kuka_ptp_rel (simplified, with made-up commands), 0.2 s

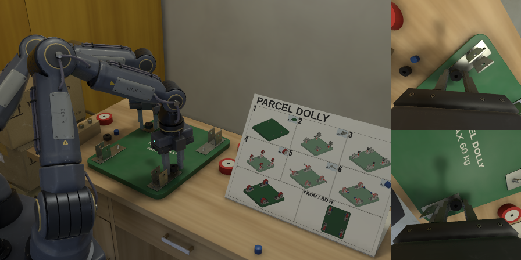R joints -59 52 -82 105 37 63 77, 435 -204 797, 0 0 -100, 95 -32 0, 34. L joints -12 57 22 59 -37 79 -100, 583 18 796, 0 0 -100, 67 -75 0, 34. Torso joints 337. Base. Camera -411 -912 1550, 70 52 -50, 59 -81 -2

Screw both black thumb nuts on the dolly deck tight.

R: PTP_REL {A1 1.13, A2 -4.16, A3 4.41, A4 -0.05, A5 -5.33, A6 -2.40, A7 -17.94}
L: PTP_REL {A1 -1.77, A2 -0.52, A3 -3.99, A4 0.00, A5 3.20, A6 -0.99, A7 20.65}
